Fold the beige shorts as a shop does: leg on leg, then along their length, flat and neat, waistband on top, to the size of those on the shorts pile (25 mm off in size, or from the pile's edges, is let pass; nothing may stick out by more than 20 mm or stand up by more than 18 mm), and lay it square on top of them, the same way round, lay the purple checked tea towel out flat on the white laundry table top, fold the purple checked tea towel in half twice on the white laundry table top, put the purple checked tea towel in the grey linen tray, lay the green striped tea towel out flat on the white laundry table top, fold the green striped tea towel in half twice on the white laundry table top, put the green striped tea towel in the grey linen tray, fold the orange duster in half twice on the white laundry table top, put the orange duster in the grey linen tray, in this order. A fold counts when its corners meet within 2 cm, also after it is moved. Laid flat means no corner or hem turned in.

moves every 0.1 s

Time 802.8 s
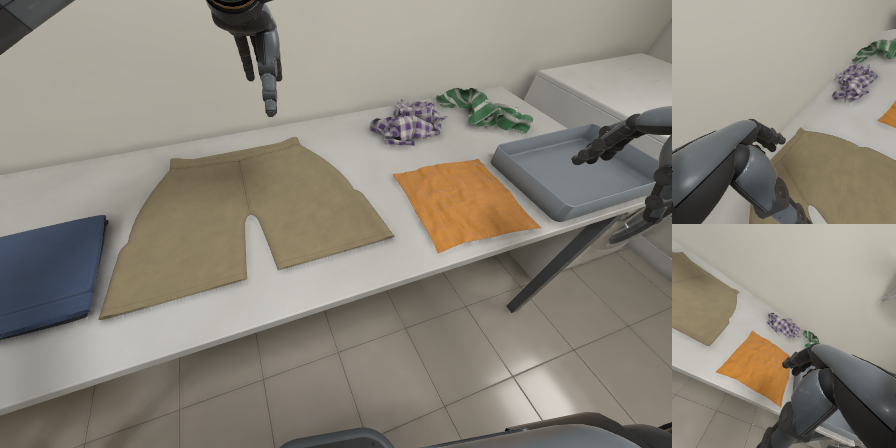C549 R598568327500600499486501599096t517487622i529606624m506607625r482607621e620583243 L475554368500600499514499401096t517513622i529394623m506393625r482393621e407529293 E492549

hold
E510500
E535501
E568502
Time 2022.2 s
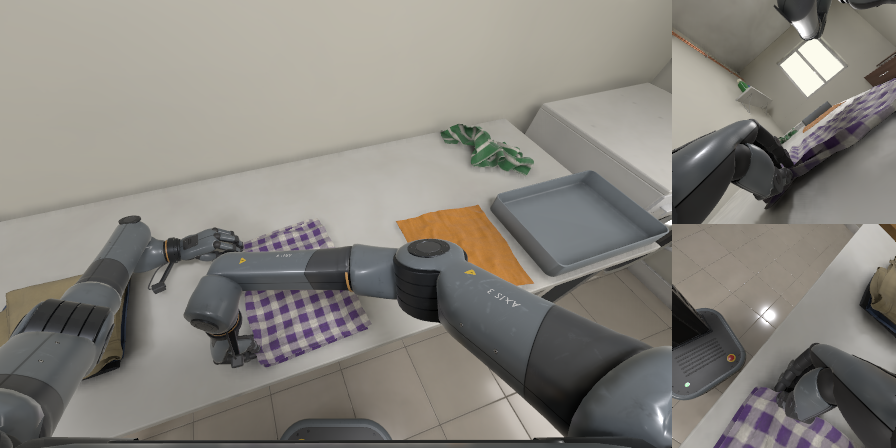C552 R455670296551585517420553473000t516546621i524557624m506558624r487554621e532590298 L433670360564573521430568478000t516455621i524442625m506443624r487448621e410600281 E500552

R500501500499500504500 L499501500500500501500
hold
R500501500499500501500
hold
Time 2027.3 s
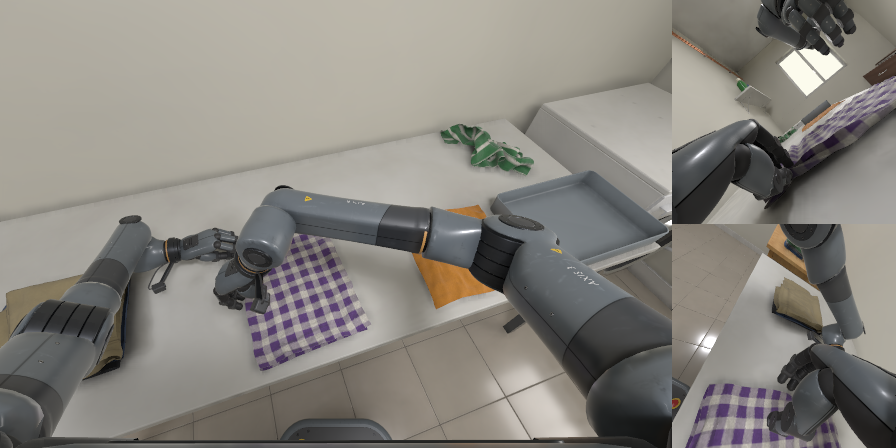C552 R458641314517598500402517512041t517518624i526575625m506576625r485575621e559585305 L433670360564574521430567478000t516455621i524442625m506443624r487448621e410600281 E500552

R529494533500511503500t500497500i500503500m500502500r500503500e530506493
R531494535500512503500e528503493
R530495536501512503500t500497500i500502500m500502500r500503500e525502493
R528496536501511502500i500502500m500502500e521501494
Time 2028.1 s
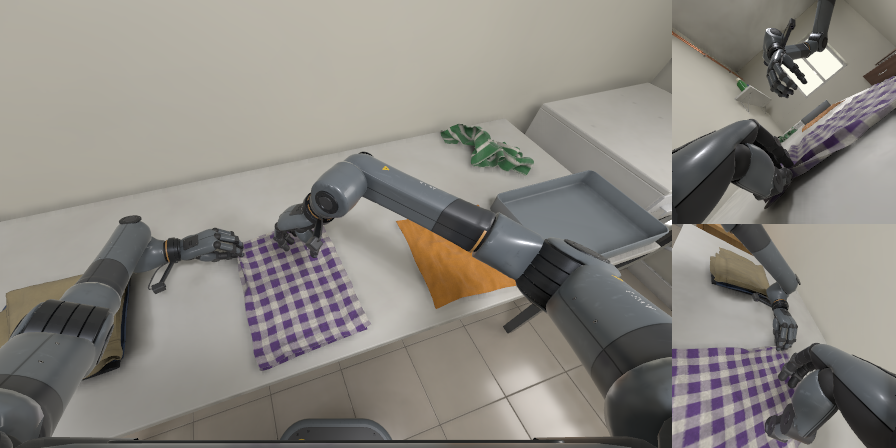C552 R481638344508600495412510547051t516513624i527581625m506581625r484581621e577590298 L433670360564574521430567477000t516455621i524442625m506443624r487448621e410600281 E500552

R514502529499515498500t500497500i500504500m500503500r500503500e485527485
R512504528498515497500i500502500e478527485
R511506528497516497500t500496500i500504500m500504500r500504500e473522487
R511507529497516497500t500498500i500502500m500502500r500502500e471517490
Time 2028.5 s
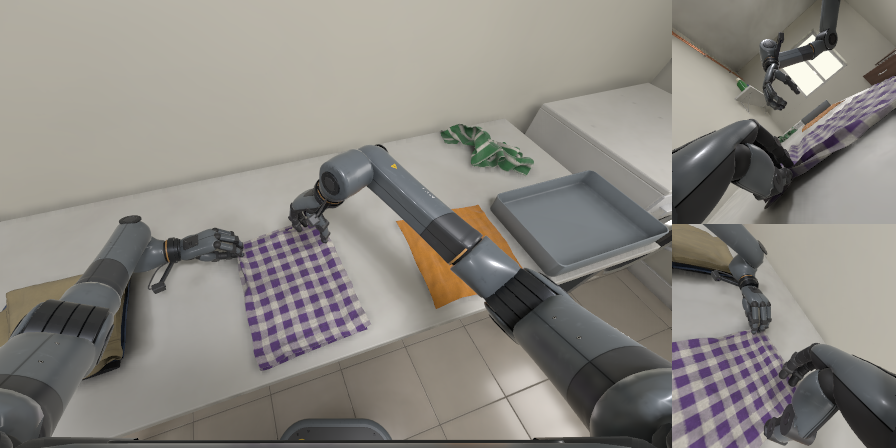C552 R486640357510599488426515566058t516509624i527584625m506584625r484584621e569601292 L433670360564574521430567477000t516455621i524442625m506443624r487448621e410600281 E500552

R510509530498516497500t500496500i500504500m500504500r500504500e469513493
R509511530498517496500i500502500m500502500r500502500e467509495
R508512529498517496500t501496500i500504500m500504500r500504500e466504497
R507513528498515497500i500502500m500502500r500502500e467499500
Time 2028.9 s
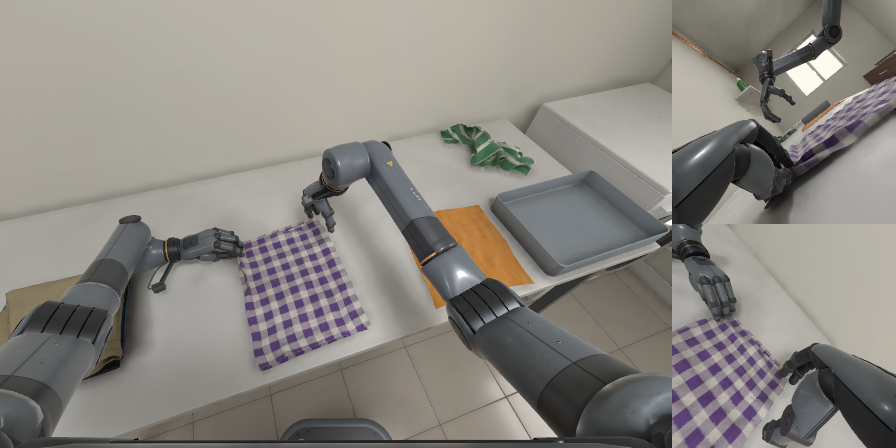C552 R491645369511598481446522581065t517506624i527588625m506588625r484588621e555604289 L433670360564574521430567477000t516455621i524442625m506443624r487448621e410601281 E500552

R504510520499510498500t500496500i500504500m500504500r500504500e478496502
R501504509500504499500
Rt500498500i500502500
hold
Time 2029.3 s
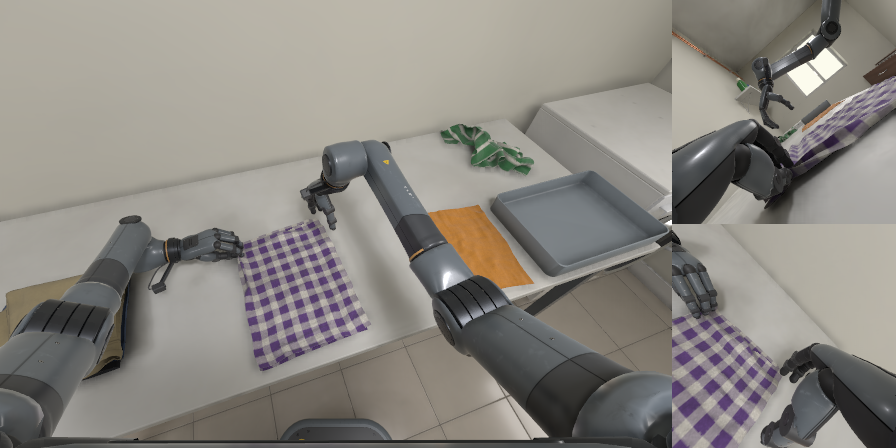C552 R492647373511597479451523584071t517503624i528591625m506591625r483591621e549603290 L433670360564574521430567477000t516455621i524442625m506443624r487448621e410600281 E500552

hold
hold
hold
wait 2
R498500499500499501500
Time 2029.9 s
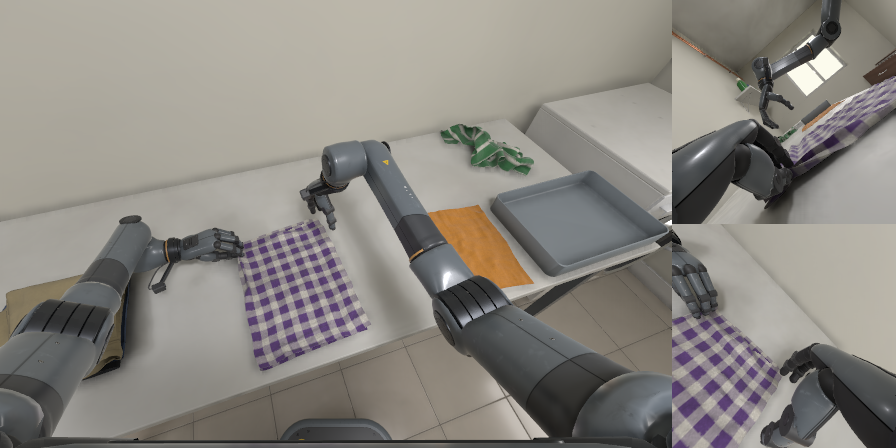C552 R492647373511597480451523584071t517503624i528591625m506591625r483591621e549603290 L433670360564574521430567477000t516455621i524442625m506443624r487448621e410600282 E500552

R494499498500498503500
R490498498501496504500
R486497497502495506500e501501499
R482497496502494508500e503501499
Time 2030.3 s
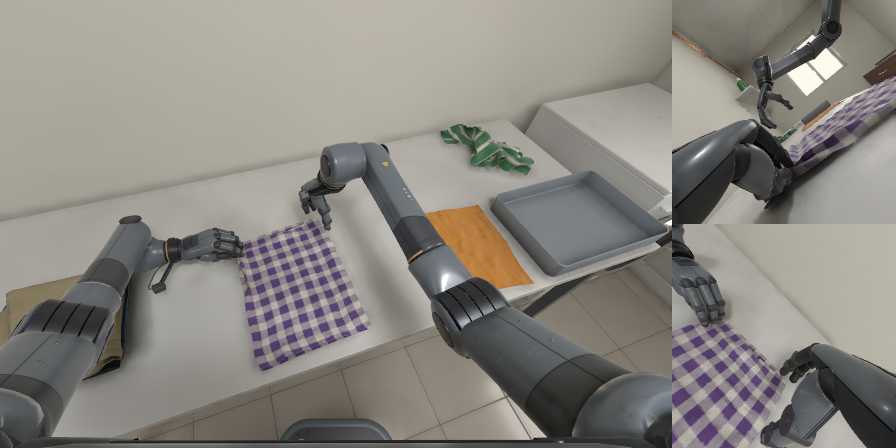C552 R487647372506598482445518581071t517503624i528591625m506591625r483591621e549604290 L433670360564574521430567477000t516455621i524442625m506443624r487448621e410600282 E500552

R480496495502493510500e502502499
R477493494503492512500e501503498
R474491493503492514500e501503497
R472489493504492515500e500503497
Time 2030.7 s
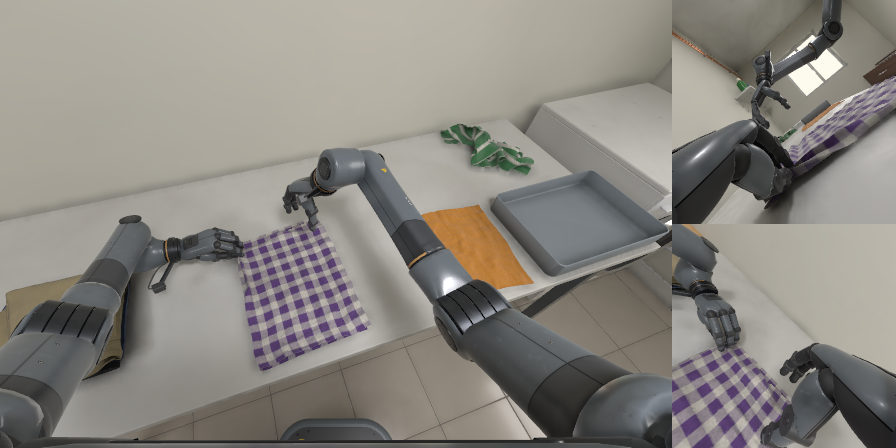C552 R476644370490598485434505575071t517503624i528591625m506591625r483591621e549604289 L433670360564574521430567478000t516455621i524442625m506443624r487448621e410600281 E500552

R471486493504492517500e500503496
R471483492504493519500e501503496
R472481493505495520500e502504496
R474480495505496520500e501505495
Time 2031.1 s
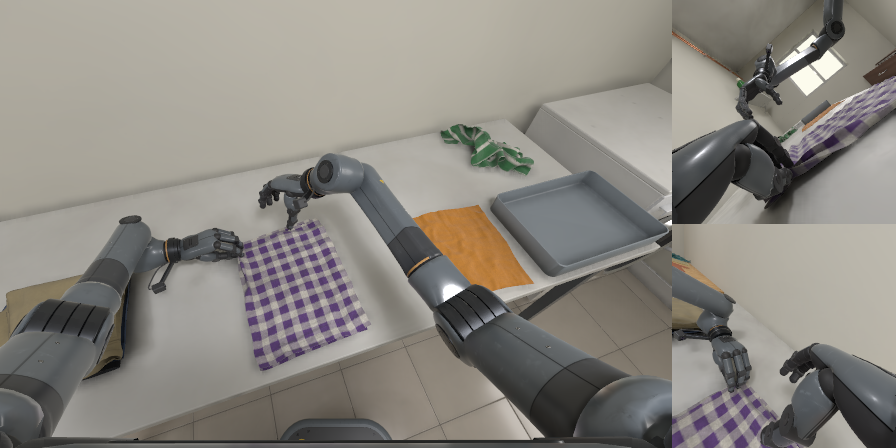C552 R463636367465593490428480567071t517503624i528591625m506591625r483591621e550606287 L433670360564574521430567477000t516455621i524442625m506443624r487448621e410600282 E500552

R478478498505498521500e500505495
R481476501504501522500e501505494
R486477504503504521500e502504494
R491480507502507521500e502505493
